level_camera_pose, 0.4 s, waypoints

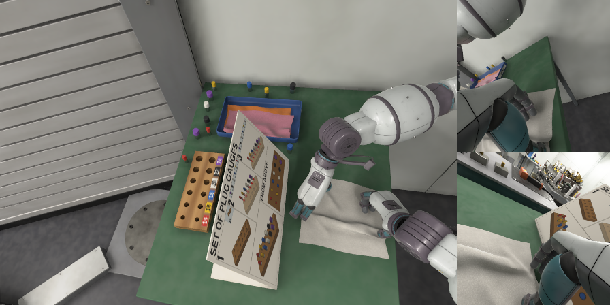R 124 917 364, -5 100 3, -65 -1 -76, 54, tips 21 21 153, 30 95 155, 6 95 154. L 307 919 308, -5 100 -1, 17 0 -98, 55, tips 21 -20 153, 30 -96 155, 6 -95 155. Base. Camera 945, -12 84 53, 99 14 0
R531729341495600503435499424054t500500500i500500500m500500500 L577730327495600499517500402055t500500500i500500500m500500500 B500500500

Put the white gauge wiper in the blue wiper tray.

R531731341495600503435499424055t500499500i500501500 L577731327495600499517500402054
